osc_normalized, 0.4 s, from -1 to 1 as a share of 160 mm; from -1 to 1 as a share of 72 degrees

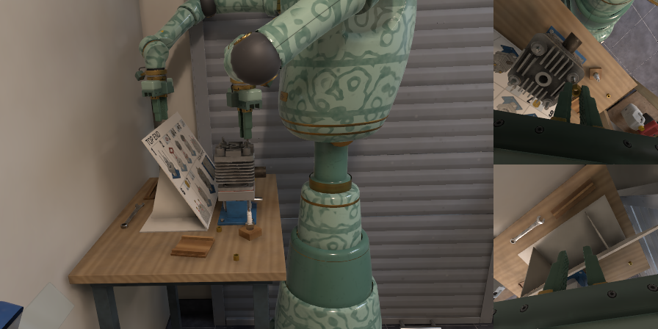R 478 -274 271, 0 0 -100, -58 -82 0, 24. L 257 13 256, 1 1 -100, -26 97 0, 12. Base. Camera 462 978 485, -20 -93 -31, -97 22 -4

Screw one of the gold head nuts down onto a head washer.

[0.000, 0.000, 0.000, 0.000, 0.000, 0.000, 0.57, 0.000, -0.030, 0.002, -0.002, 0.005, 0.000, 0.82, 0.000, 0.000, 0.000]
